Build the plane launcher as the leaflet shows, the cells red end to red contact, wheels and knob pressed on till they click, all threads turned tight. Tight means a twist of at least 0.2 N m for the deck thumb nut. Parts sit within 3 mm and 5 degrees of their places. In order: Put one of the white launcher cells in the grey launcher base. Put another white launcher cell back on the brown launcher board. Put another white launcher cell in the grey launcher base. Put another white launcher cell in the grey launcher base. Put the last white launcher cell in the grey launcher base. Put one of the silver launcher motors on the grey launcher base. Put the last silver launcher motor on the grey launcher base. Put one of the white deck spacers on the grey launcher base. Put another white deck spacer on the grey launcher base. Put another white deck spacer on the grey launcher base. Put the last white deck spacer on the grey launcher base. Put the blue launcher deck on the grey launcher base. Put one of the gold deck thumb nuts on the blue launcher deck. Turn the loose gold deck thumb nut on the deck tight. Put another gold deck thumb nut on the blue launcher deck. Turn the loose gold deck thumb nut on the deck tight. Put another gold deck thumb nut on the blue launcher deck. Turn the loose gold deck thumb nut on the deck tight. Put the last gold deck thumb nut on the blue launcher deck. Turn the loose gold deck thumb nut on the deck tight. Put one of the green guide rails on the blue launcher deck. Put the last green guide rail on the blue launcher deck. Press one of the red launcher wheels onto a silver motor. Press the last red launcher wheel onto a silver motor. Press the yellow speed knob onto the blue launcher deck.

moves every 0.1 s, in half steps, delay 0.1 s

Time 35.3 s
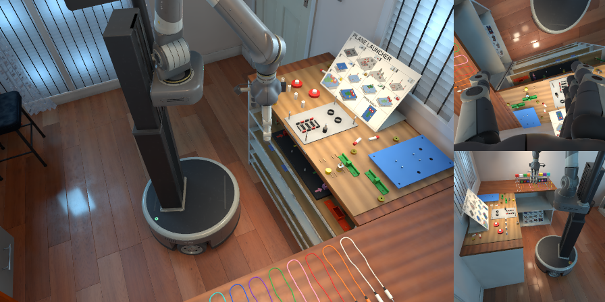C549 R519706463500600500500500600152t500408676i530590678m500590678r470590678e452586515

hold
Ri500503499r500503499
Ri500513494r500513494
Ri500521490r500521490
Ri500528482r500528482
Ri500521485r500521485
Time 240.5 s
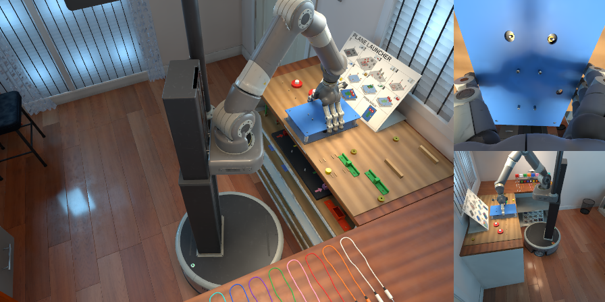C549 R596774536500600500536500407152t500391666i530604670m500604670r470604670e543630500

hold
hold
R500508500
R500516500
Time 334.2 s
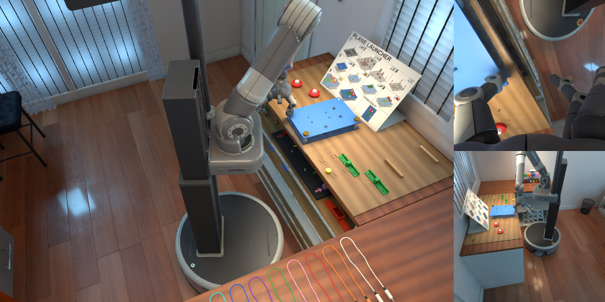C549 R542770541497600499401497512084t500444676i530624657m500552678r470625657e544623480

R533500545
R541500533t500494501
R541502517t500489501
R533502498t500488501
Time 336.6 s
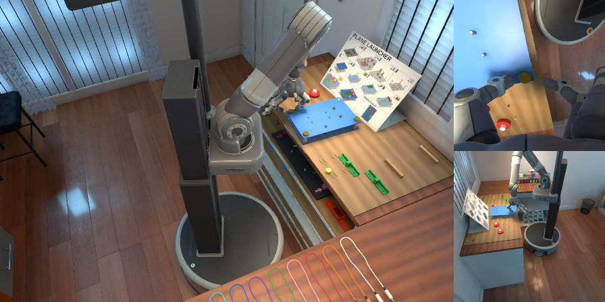C549 R558771543499600500400499493051t500461663i530624657m500535662r470625657e551628478

R506508500499472498500t500502496m500496499
R504510499500472497500t500503497m500495500
R504510499502472499500t500503499m500495500
R503508497500472500500t500504500m500495500
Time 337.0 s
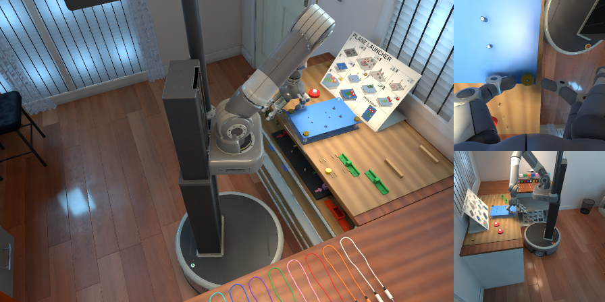C549 R559773543500600500404500471044t500463658i530624657m500531660r470625657e554630478

R504508499500472500500m500495500
R500504500500478500500m500495500
R500500500500486500500t500506500m500495500
Rm500495500
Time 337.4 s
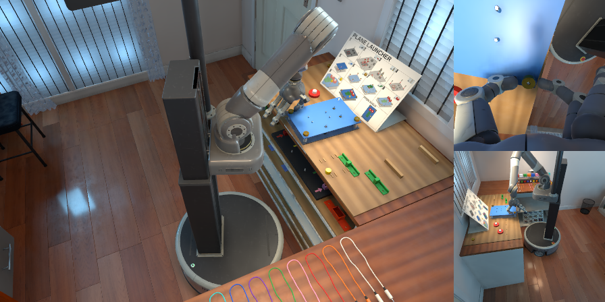C549 R560775543500600500412500452035t500467658i530624657m500525660r470625657e556632477

Rt500505500m500495500
Rt500504500m500495500
Rt500504500m500499500
Rt500504500
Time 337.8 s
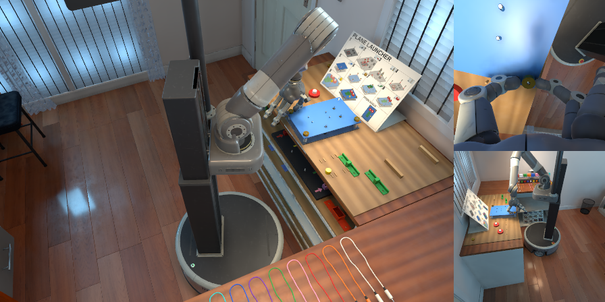C549 R560775543500600500414500450025t500472658i530624657m500520661r470625657e556632477

Rt500505499
Rt500505499
Rt500503498m500493497r500499501
Rt500509495i500494505m500481490r500495504
R499500498t500516490i500493506m500472482r500493506
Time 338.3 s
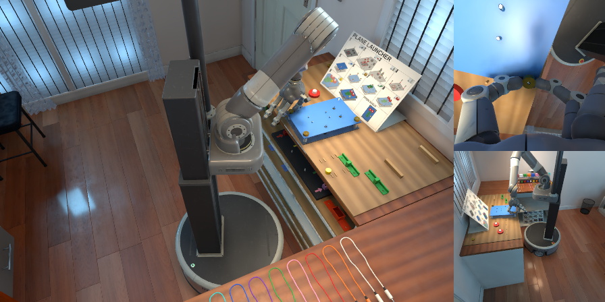C549 R560775543500600500414500450020t500476658i530624657m500520660r470625657e556632477

Rt500518489i500493506m500470480r500493506
Rt500519489i500492506r500492506
Rt500519490i500492506m500470481r500492506
Ri500492506r500492506
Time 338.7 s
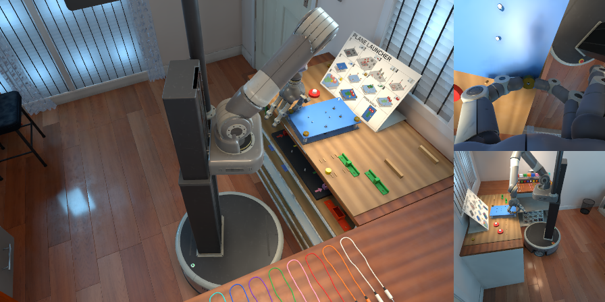C549 R560775543500600500414500450017t500477657i530615665m500517659r470616664e556632477

Ri500492505r500492505
R500496500i500492505r500492505
Ri500492505r500492505
Ri500492504r500492504
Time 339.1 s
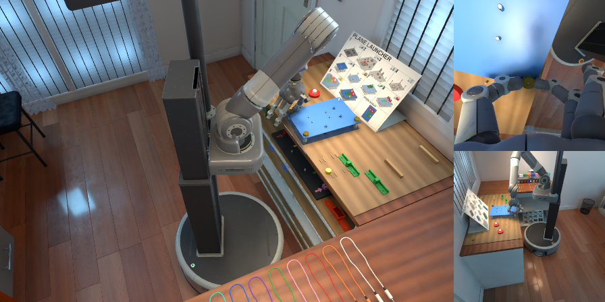C549 R560775543500600500414500450017t500477658i530606671m500517660r470606671e556632477

hold
hold
R500498500500544500500t500519489i500496502r500495502
R498498501500584500500
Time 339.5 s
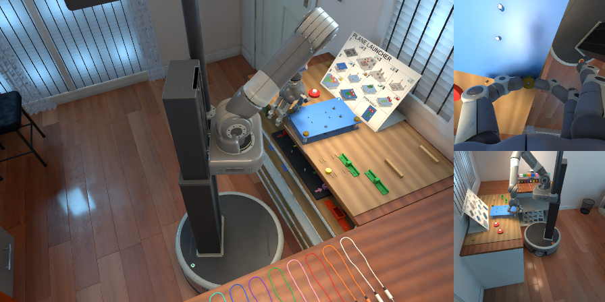C549 R560775543500600500411500454017t500477658i530599675m500517660r470599674e556632477

R498496501499562498500
R500496500500522500500
hold
hold
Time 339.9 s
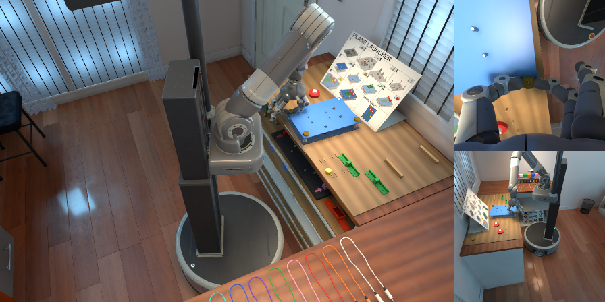C549 R560775543500600499401500489017t500477658i530596676m500518660r470595676e554631480

R500498500500546497500
R500498500499586498500
R498496501500562500500
R500498500500522500500
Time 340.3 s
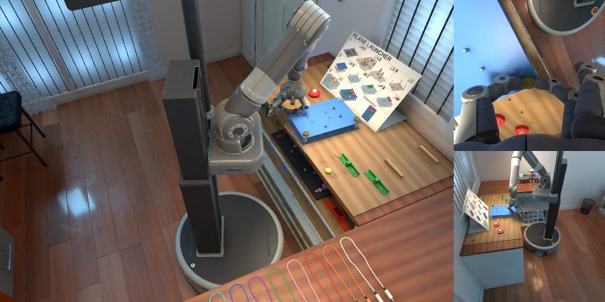C549 R560775544500600499404500526017t500477658i530596676m500517660r470595676e551629482

hold
hold
R500498500500548500500
R500496500502586499500
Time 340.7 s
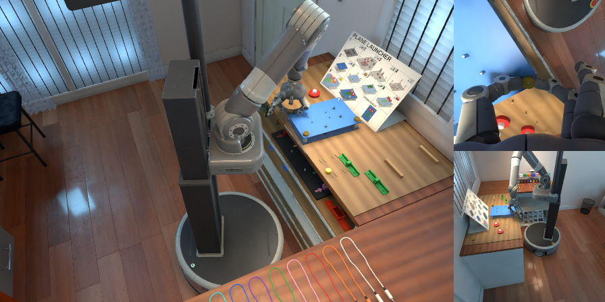C549 R560775543500600499406500535017t500477658i530596676m500518660r470595676e551629482

R498496501502562499500
R500498500500522500500
hold
hold
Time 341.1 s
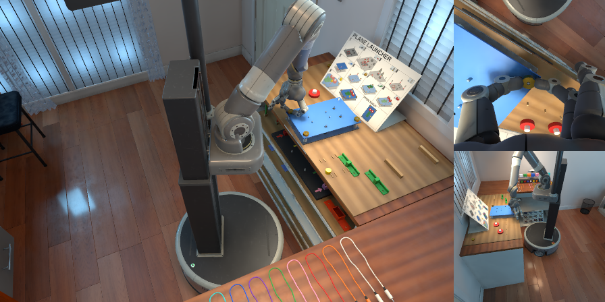C549 R560775544500600499425500566017t500477658i530596676m500518660r470595676e548627485

Rt500515492i500499500m500476486
Rt500505497m500491496
Rt500499500i500501500m500500501
Rt500498500i500501500m500501500
Rt500497500m500502500
Rt500496499m500503499
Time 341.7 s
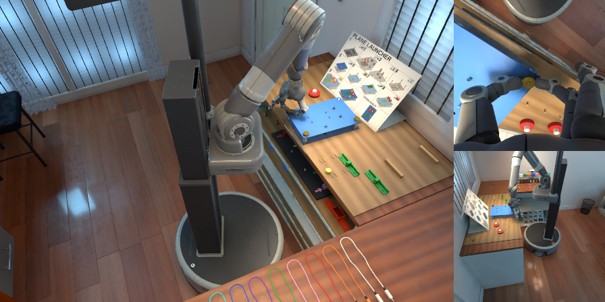C549 R560774544500600499425500566021t500475658i530596676m500519661r470595676e548627485

Rt500489500i500514492m500513499r500514493
Ri500517490m500514499r500520489
Rt500495500i500517490m500509500r500522486
Ri500516489r500515489
